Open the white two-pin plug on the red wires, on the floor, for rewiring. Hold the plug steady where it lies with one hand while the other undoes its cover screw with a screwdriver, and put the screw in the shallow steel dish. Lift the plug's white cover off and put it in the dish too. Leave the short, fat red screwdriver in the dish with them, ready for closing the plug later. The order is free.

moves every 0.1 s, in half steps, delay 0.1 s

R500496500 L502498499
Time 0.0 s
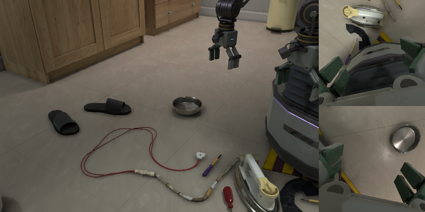C529 R562614545500600501451500587112e627510606 L599598446500600500451500587112e685535394

R500502500 L502504499
R502516499e499520498 L500518500e498518501
R502534499e500536500 L500532500e498536501
R503542501e500546500 L502542499e500546500
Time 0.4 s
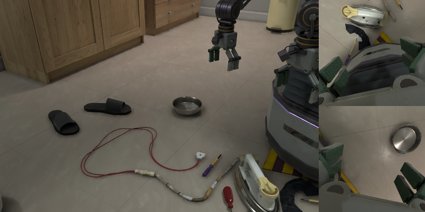C529 R562617545500600500451500587112e627512605 L599601446500600500451500587112e685536394

R500538500e500542500 L502538499e500542500
R500530500e499538503 L502530499e499538498
R500514500e499522503 L500516500e499524498
hold
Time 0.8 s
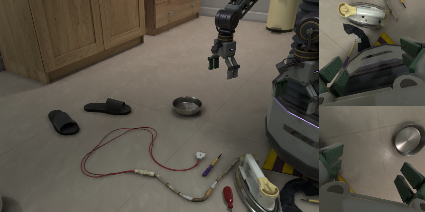C529 R562625545500600500451500587112e627521606 L599610445500600500451500587112e686545394

L500496500
hold
hold
R499506487498498504460 L496500493501506502500
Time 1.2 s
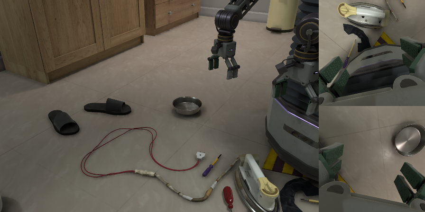C529 R562625545500600501451500587112e627522606 L599610445500600500451500587112e685546394

R498518469493494508460 L491502484501512502500
R494532446489490513460 L483506470501522502500
R490542425485486518460 L477510460502530503500
R489550412481484520460 L473510453501536506500
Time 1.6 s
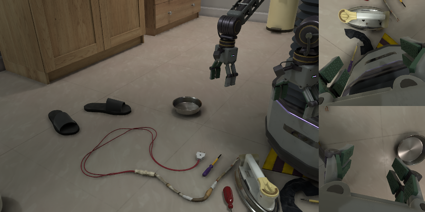C529 R561631537493600494446501584071e628525603 L596611441499600500462499592112e684545392

R489554407480482521464 L472512451501538506500
R488554406479482524500 L470510452503538505500
R489554405479484524500 L469512451502536503500
R489554405479484524500 L471512450500536504500
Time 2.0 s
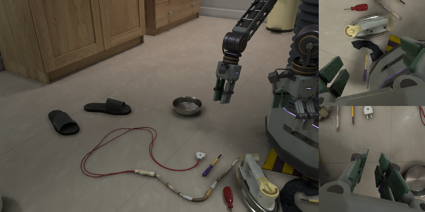C529 R558642520482596481436503577026e629535592 L590614432496600502486497599112e682541385

R488552406479482524500 L472510451501538506500
R489552407479482524500 L472510451501538506500
R489552407481482523500 L469512451503538505500
R489552412481484520500 L470512452503538505500
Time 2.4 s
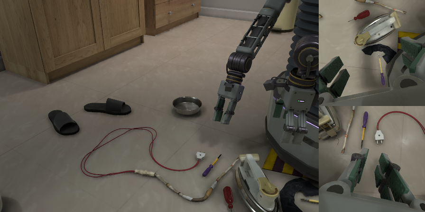C529 R556656497469587462425503566026e628543579 L583617420494600505518496598112e678537380

R490548418481486520500 L472510451500538504500
R493534439486488515500 L472510451500538504500
R494520462492492509500 L470510452501538506500
R496508484496496505500 L470512452501536506500
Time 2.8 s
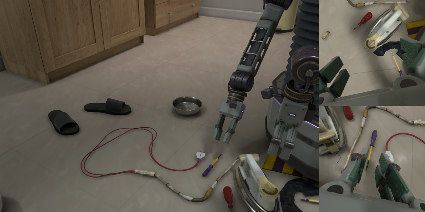C529 R554666481463578449419500558026e620548565 L577620409493599508545496589112e674534377

R501502495 L470512452501536506500
L472510451500538504500
L472510451500538504500
L469510451501538506500
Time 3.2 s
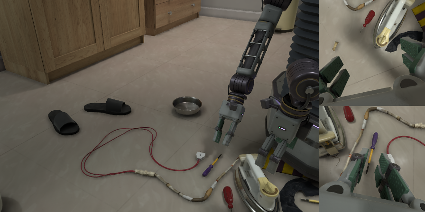C529 R554667480463577447418500557026e617548563 L570624399492599511569497573112e669531376

L470512452503538505500
R500496500 L471510454501536506500
L475508457500532504500
L482504469500526504500
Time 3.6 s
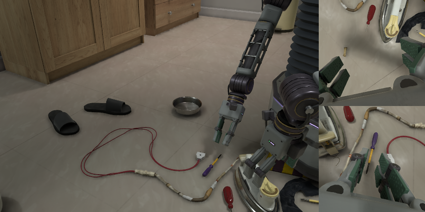C529 R554667480463577447418500558026e617548563 L564627389493599515586499551112e661528377

L488502479499518503500
L496502489
L498498497
hold
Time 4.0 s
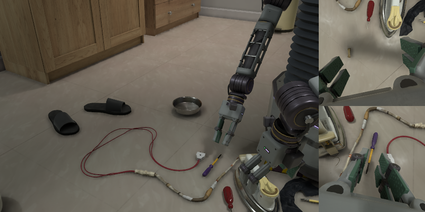C529 R554667480463577447418500558026e617548563 L562628384494598516591499541112e656526379

hold
hold
hold
R500496500 L503496501
R500494500
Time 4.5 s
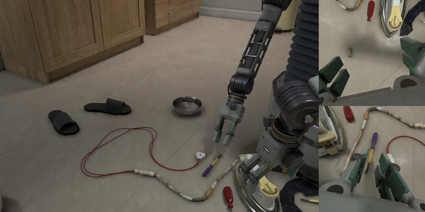C529 R554667480463577447418500558026e617548563 L562628385493599516591499542112e656526379

L502496499
hold
hold
hold
R498504497500500500496
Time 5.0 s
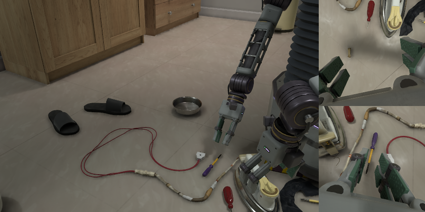C529 R554666480463577447418500558026e617548563 L562628385493599516591499542112e656526379

R496512493
R494524490
R490534487
R489536488
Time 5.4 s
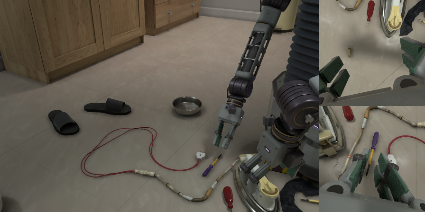C529 R553671478463577447418500557022e614548559 L562628385493599516591499542112e656526379

R490534490
R494528494
R496520500501500502500
R498512501
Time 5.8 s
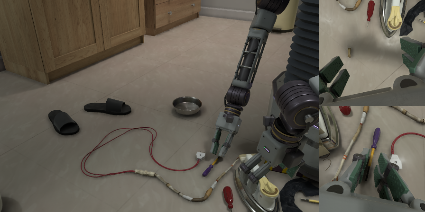C529 R551678476463576447418500558022e606548547 L562628385493599516591499542112e656526379

R498506501
hold
hold
hold
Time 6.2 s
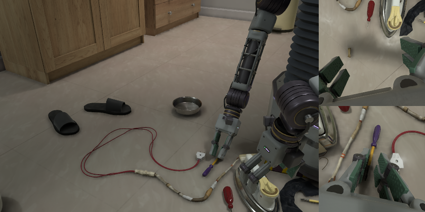C529 R551680476463576447418500558022e605548543 L562628385493599516591499542112e656526379

R500498500
R500502500
R500506500
R503506501
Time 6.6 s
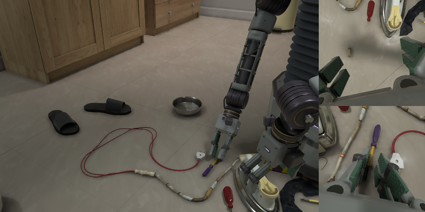C529 R550681476463576447418500558022e604548541 L562628385493599516591499542112e656526379

R500496500
hold
R502496499
hold
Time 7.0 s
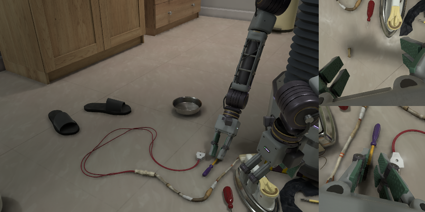C529 R550681476463577447418500558022e604548541 L562628385493599516591499542112e656526379

hold
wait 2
R502494499
hold
hold
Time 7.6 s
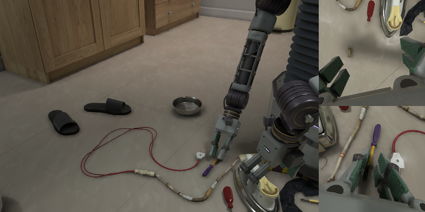C529 R551681476463576447418500557022e604548541 L562628385493599516591499542112e656526379

hold
R501496502500500500478
hold
R500496500
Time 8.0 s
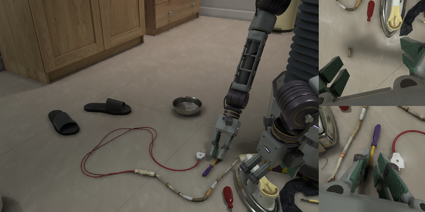C529 R551681476463577447418500557014e604548541 L562628385493599516591499542112e656526379

hold
hold
hold
R502492499
R502486499
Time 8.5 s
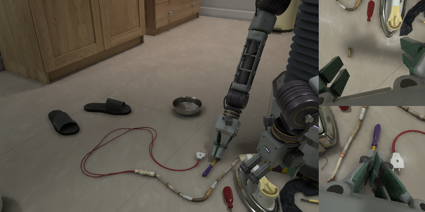C529 R551681476463577447418500557004e604548541 L562628385493599516591499542112e656526379

R503476501
R503464501
R503452498
R502442499
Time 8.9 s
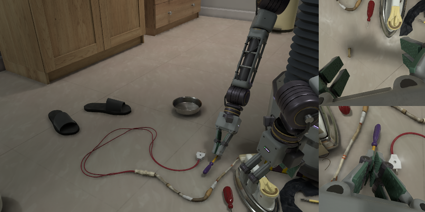C529 R551676476463577448418500557004e608548549 L562628385493599516591499542112e656526379

R502438499
R500440500
R501454497
R501470497
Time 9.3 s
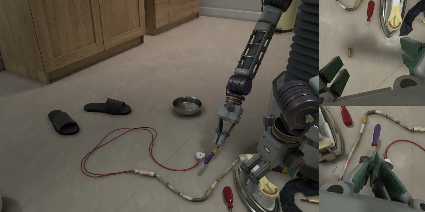C529 R551664476463577448418500557004e617549561 L562628385493599516591499542112e656526379

R502484499
hold
hold
hold
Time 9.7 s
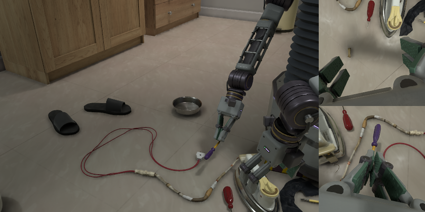C529 R551660476463577448418499557004e620549563 L562628385493599516591499542112e656526379

hold
Re481496504
hold
Re473492506
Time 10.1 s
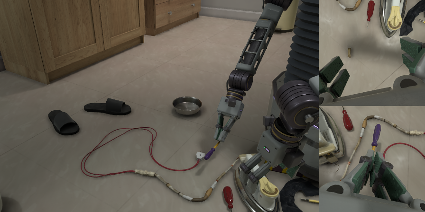C529 R551660476463577448418499558004e619548564 L562628385493599516591499542112e656526379

hold
Re473492506
hold
Re475492505
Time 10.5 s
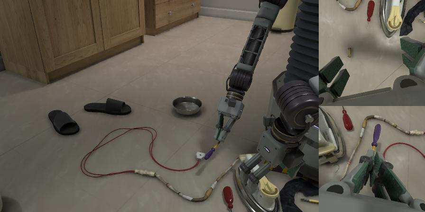C529 R551660476462576448418499558004e614547565 L562628385493599516591499542112e656526379

R501498502
Re476492502
hold
Re476492502
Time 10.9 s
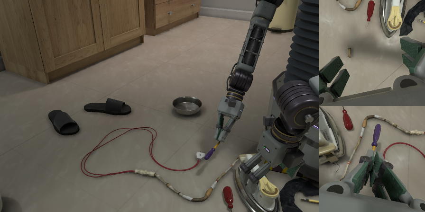C529 R551661476462576448418499558004e611545566 L562628385493599516591499542112e656526379

hold
Re475492501
hold
R501498502e477490500
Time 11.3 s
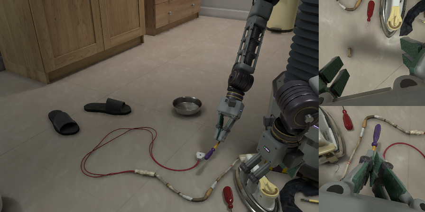C529 R550660476462576448418499558004e607544567 L562628385493599516591499542112e656526379

R503498501499500498500e476490498
Re476490498
hold
Re477492497
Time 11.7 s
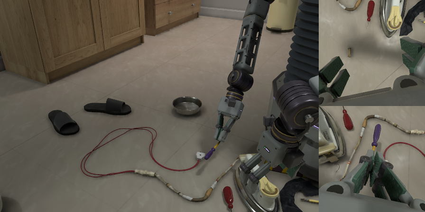C529 R551661476463576447418500558004e602542567 L562628384493599516591499542112e656526379

R500496500
R498494501498504497500
R499492498496508493500e488494500
R499488494491516489500e491496501
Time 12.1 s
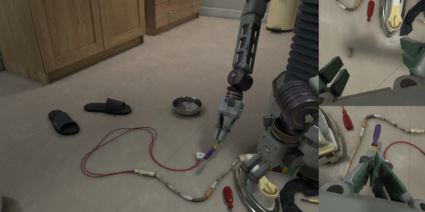C529 R551660476463576447419501559004e600541567 L562628385493599516591499542112e656526379

R499484491488522484500e498498504
R500482493485526481500e503498505
R498480492484528479500e503498505
R498480492484526479500e505500504
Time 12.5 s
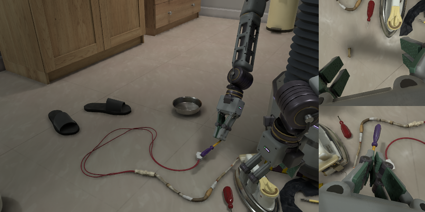C529 R550657474463576446432517571004e599540568 L562628385493599516591499542112e656526379

R499482489484526479500e505502504
R498482492484528479500e505502504
R499482491484528479500e506502503
R498480492485528481500e506500503
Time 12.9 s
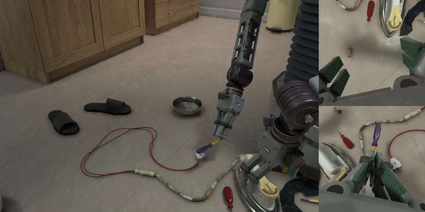C529 R550654473464575445449534579004e600540569 L562628385493599516591499542112e656526379

R499482491485528481500e508502502
R499480491484528479500e508502502
R499482491484526479500e511504503
R497482490484526479500
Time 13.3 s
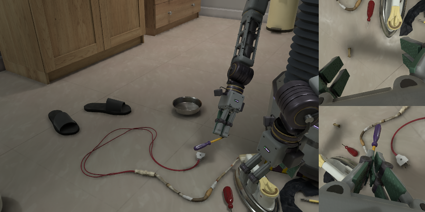C529 R549650471464574443476551582004e602540571 L562628385493599516591499542112e656526379

R499482489484528479500
R499480491484528479500
R498480492484528479500
R497480490484528479500
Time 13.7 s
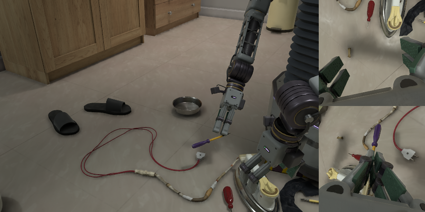C529 R549647469464573442502563578004e605541571 L562628385493599516591499542112e656526379

R499482491485526481500
R498482492485526481500
R499482489484528479500
R499482482484528479500
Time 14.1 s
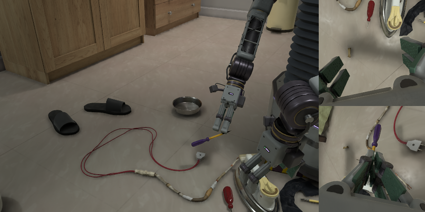C529 R548644467463571441527569567004e608542572 L562628385493599516591499542112e656526379

R501486478485526478500
R502490471484524477500
R502492464484524477500
R504494463484524477500
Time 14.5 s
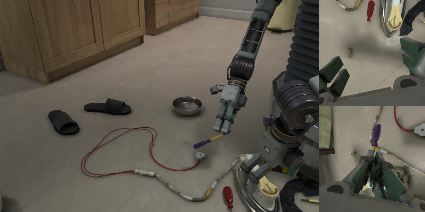C529 R548642461463571439551570551004e612545569 L562628385493599516591499542112e656526379

R504494463483524475500
R503492461483524475500e501510469
R503494461484524477500e504510468
R504494463484524477500
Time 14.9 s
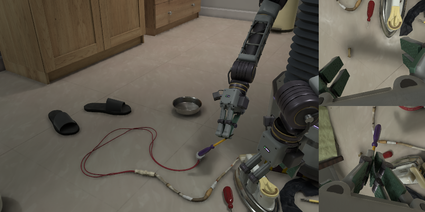C529 R549641453465570437571563531004e613547563 L562628385493599516591499542112e656526379

R504492463484524477500
R503492461484524477500
R503494461484524477500
R503494461483524475500
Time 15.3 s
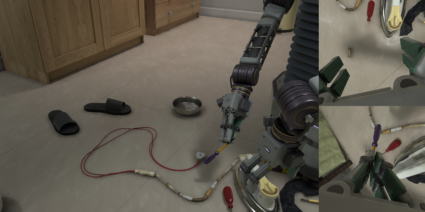C529 R550641445466568435585552510004e616550556 L562628385493599516591499542112e656526379

R504494463483524475500
R503492461484524477500
R503494461484524477500
R504502459484524477500
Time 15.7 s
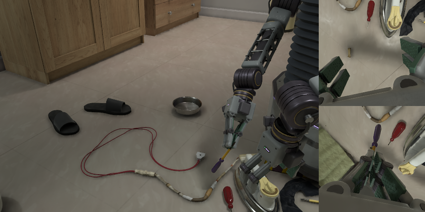C529 R551640438467567434592537491004e620552547 L562628385493599516591499542112e656526379

R505512456487524477500
R506522450487522477500
R508528445487520477500e477494435
R506530446488520479500e462488437
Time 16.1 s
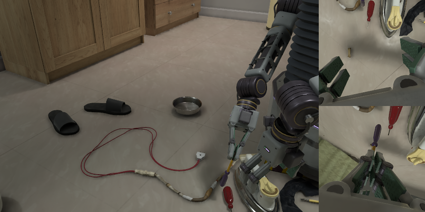C529 R552644426467565432594516469004e622552535 L562628385493599516591499542112e656526379

R505528453489518481500e460484438
R505522465492512486500e467484450
R501514478495508491500
R501504490497504495500
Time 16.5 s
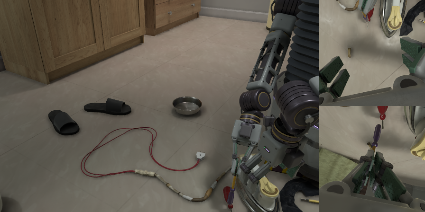C529 R553650416467564431591502458004e614549523 L562628385493598516591499542112e656526379

hold
hold
hold
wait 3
R501494502
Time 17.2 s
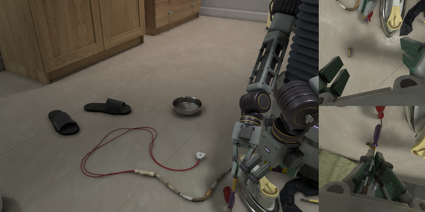C529 R553651416467564431590500457004e612549521 L562628384493599516591499542112e657526379

hold
hold
hold
R502498499
R505502497
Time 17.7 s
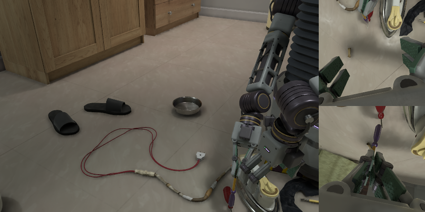C529 R553651416467564431590500457004e612549521 L562628384493599516591499542112e657526379

R506508494
R506512494
R505512497
R504510502
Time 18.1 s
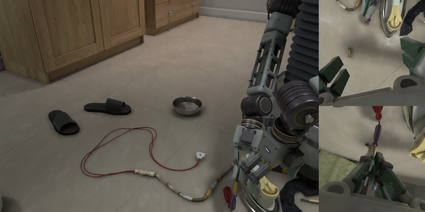C529 R554654414467564431590500457004e608547519 L562628384493599516591499542112e657526379

R499508510
R497506518502498499500
R499502522502496499500
R502500524500494500500
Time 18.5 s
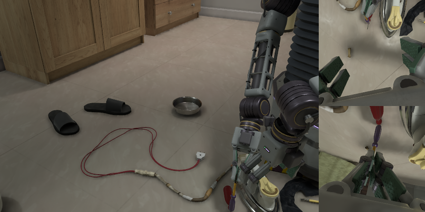C529 R554656417468564431591500458004e602544517 L562628385493599516591499542112e657526379

R502498524
R502498524502496499500
R504498519502496499500
R502498512
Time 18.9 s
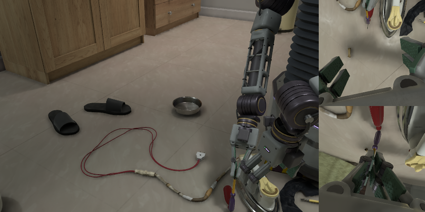C529 R554656421470564430592500460004e599544523 L562628385493599516591499542112e657526379

R500496507
R502496503
hold
hold
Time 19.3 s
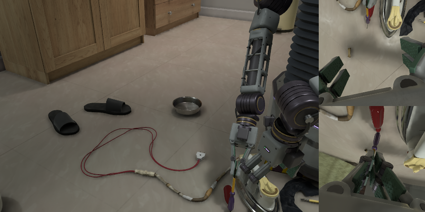C529 R554657423471565429592500461004e598544525 L562628384493599516591499542112e657526379

R500496500
hold
hold
R504494495504498500500
R504492495506498499500
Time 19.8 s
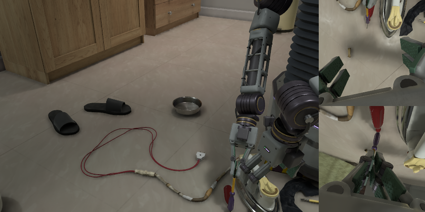C529 R554657423471565430592500461004e598544525 L562628385493599516591499542112e657526379

R502492496508498498500
R502490496508498498500
R502490499508498498500
R499494505510500497500e533508490
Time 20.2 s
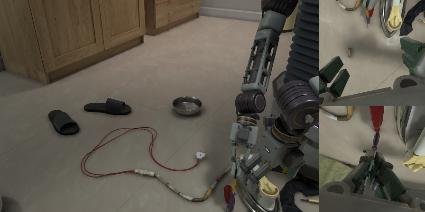C529 R554656422473569432593500463004e606547525 L562628385493598516591499542112e657526379

R499496505510500497500
R499496503510500497500
R498494501516498496500
R500492500525496491500
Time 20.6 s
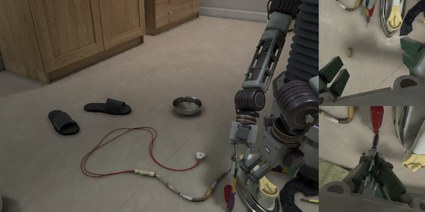C529 R554655422476574438593500464004e611549523 L562628384493599516591499542112e656526379

R500492500531496489500e486490471
R498492501531496489500e470484471
R498492504527496491500e465482474
R498492504521496493500e471484477
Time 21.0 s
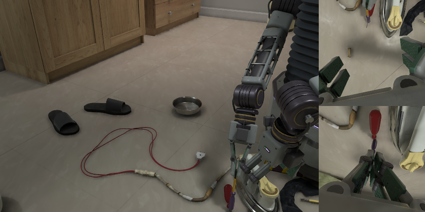C529 R554654422483587453594500467004e609547519 L562628385493599516591499542112e656526379

R499494503512498498500e481490483
R499494498
R500496500500500500500
hold
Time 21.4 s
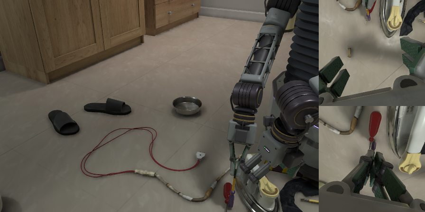C529 R554654423486591462595501468004e605545516 L562628385493599516591499542112e656526379

hold
hold
hold
R502498499
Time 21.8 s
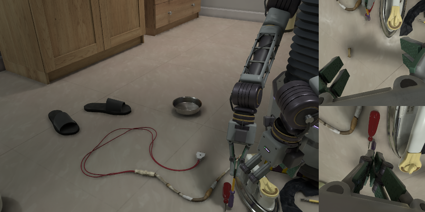C529 R554654423487591462595500468004e605545516 L562628384493598516591499542112e657526379

hold
hold
hold
hold
